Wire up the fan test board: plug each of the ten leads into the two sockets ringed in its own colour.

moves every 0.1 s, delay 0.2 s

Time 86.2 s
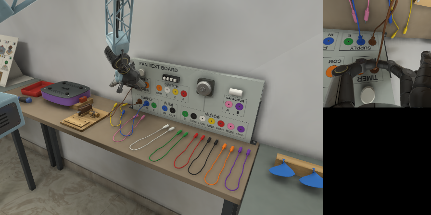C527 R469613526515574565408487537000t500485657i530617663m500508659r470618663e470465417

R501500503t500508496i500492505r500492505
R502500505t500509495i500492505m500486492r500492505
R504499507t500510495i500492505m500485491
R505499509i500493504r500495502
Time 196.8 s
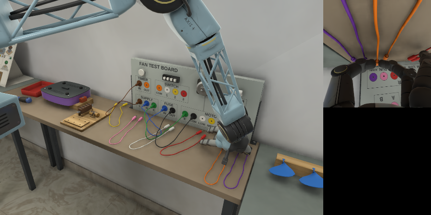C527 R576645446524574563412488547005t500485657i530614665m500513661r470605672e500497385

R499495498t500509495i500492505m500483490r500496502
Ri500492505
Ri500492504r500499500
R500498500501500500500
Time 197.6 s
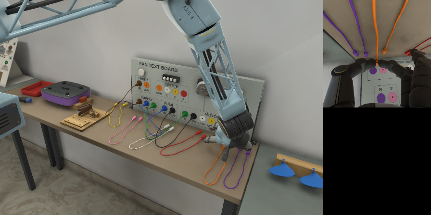C527 R575638445525572564413489547005t500485658i530597675m500513661r470596676e499491383

R501442510509505493500e487463486
R500442510509505492500t500510494m500482488
R500442510509505492500m500482489
R500443509509505492500
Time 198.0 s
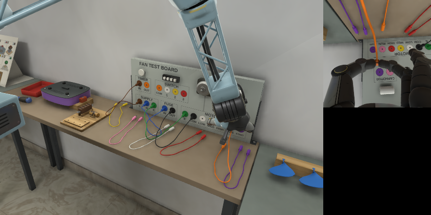C527 R576616449537561570416491553005t500485658i530594677m500513661r470594676e494477376

R501442509509505492500t500512493m500479486
R501442509509504492500t500514491m500476483
R501442509508504492500m500476484r500500501e480472497
R501443509507504492500e479472498
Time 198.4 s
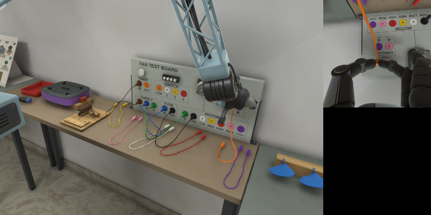C527 R576592453548548573419493558005t500485658i530594677m500513661r470594676e487463375

R501442508507504492500i500499500r500499501e478473499
R501442509507504492500t500512493i500498500m500479487r500498501e478473501
R500443509507504492500t500510494m500482489e478475501
R501442509507503492500r500499500
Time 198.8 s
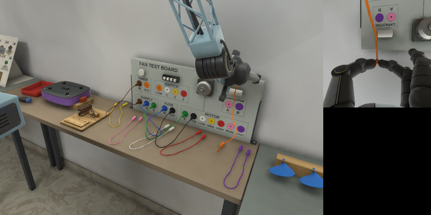C527 R577568456557535574422496562005t500485658i530593677m500513661r470594677e478451375

R501442509506503492500i500501500
R501442508506503492500m500483490r500501499
R500444507505503494500i500501500
R499446504504502495500i500501500e476479495
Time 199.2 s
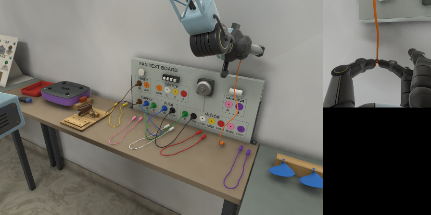C527 R578544459564522574425499566005t500485658i530593677m500513662r470593677e468441375

R499451501e477480492
R498459497e479482490
R497468496500499500500
R496476495500498500500
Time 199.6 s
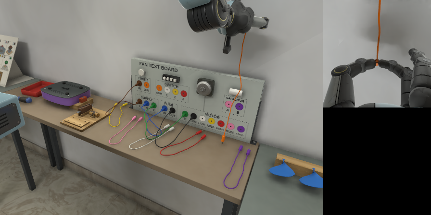C527 R578523461567515573426500567005t500485658i530595677m500513662r470594676e459432374

R495484494500497500500
R494490492500497500500
R493496491500497500500
R492499490500497500500
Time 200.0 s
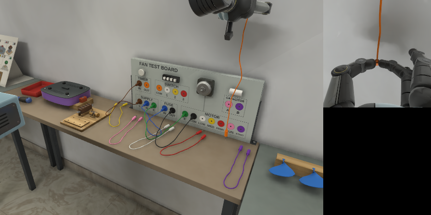C527 R576514459565515575424500565005t500485658i530595677m500513662r470594676e452427370

R491500488499496500500
R490500487499496500500
R489499486499496500500m500482489r500501500
R489500486500495501500m500483490
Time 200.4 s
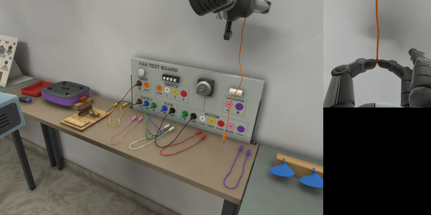C527 R572513454561516578421500562005t500485658i530594677m500513662r470594676e450426367

R489501486500495501500
R489500485499495501500m500482489
R489499487499496500500r500499500
R490499488500496500500
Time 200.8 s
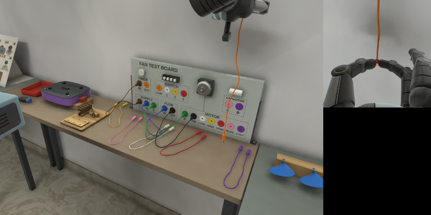C527 R568514448556516581418500557005t500485658i530594677m500513662r470595676e449424363

R492501489500496500500m500483490
R493501490499496500500m500482489
R493503492m500483490
R494505493500498501500
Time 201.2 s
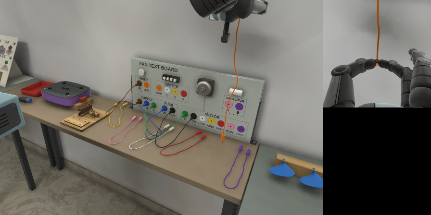C527 R564513443552517584415500552005t500485658i530594677m500513662r470594676e447423361

R496510494500498501500
R498514495
R498519497500499500500e512507496
R497523499500499500500e514509496
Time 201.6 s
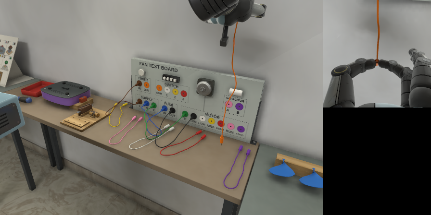C527 R562516441549518585413500550005t500485658i530594677m500513662r470594676e447423359

R496528498499499501500
R493531499497500502500
R485531500494500503500
R479531501491500505500m500482489r500501500
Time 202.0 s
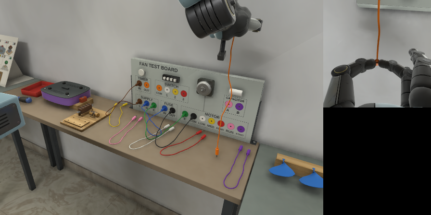C527 R560527440548519586413499549005t500485658i530594677m500513662r470594676e452426358

R474532500489500506500
R473534500488500507500t500512492m500479486
R473536500488500507500t500514491m500476484
R474539500487500507500t500516489m500473481
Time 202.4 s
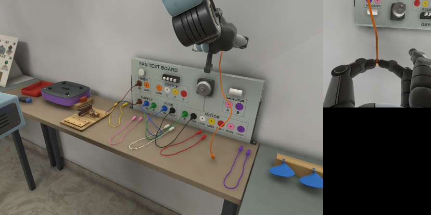C527 R552540440546533582413500549005t500485658i530594677m500513662r470595676e452426361

R475545500487500507500t500518488m500471478e502502507
R476548501487500508500t500520487m500468476
R475551502488500510500
R474549508490500511500
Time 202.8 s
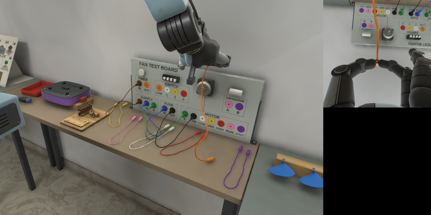C527 R541558440542550575413500549005t500485658i530594677m500513661r470595676e451426364

R472545518494500514500m500468475
R470538527499500517500
R468531533503499518500
R466527536505499518500e523519505
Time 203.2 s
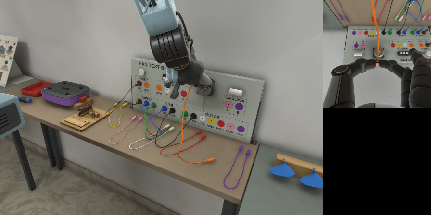C527 R530577444532565569414491549005t500485658i530594677m500513662r470595676e456430370

R465526537506499518500e524521506
R464527536506499517500e525524508
R463527536506499516500e525526510
R462527536506499516500t500518487i500499500m500469477r500499500
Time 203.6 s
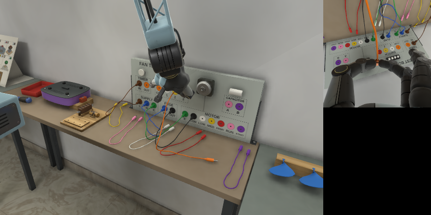C527 R515589459515566574419466547005t500485658i530594677m500513662r470595676e465438373

R462526536507499516500
R463527536507499516500t500519486m500468475
R465526537507499516500i500501500
R468526539506498515500
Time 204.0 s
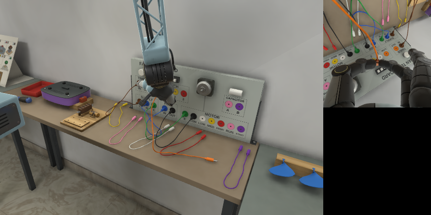C527 R499600474500561579428445543005t500485658i530593677m500513662r470594676e475449378

R479521544506498514500e524542515
R492516546506498512500
R505509542504499508500
R512503536502500504500
